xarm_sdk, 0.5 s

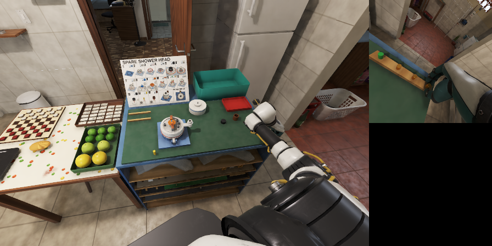R 299 -695 44, 0 0 -100, -34 -94 0, 17, tips 15 31 124, 24 63 126, 6 62 125, -10 40 66, -21 39 60. Base. Camera 61 -45 701, 59 -33 -73, -48 -87 0
arm.set_servo_cartesian([298.5, -695.3, 43.8, 179.8, 0.1, -19.8])
arm.set_gripper_position(149)
arm.move_thumb(15.0, 30.9, 124.3)
arm.move_index(23.8, 62.8, 125.6)
arm.move_middle(6.1, 62.5, 125.4)
arm.move_ring(-9.7, 40.2, 65.7)
arm.move_little(-21.1, 39.0, 59.7)
base.move(0.0, 0.0, 0.0)

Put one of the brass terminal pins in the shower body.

arm.set_servo_cartesian([298.7, -695.2, 44.3, 179.8, 0.0, -19.8])
arm.set_gripper_position(0)
arm.move_thumb(15.1, 38.6, 124.3)
arm.move_index(23.9, 51.6, 125.8)
arm.move_middle(6.1, 53.5, 125.5)
arm.move_ring(-9.8, 40.3, 65.6)
arm.move_little(-21.2, 39.1, 59.7)
base.move(-0.1, -0.2, 0.0)
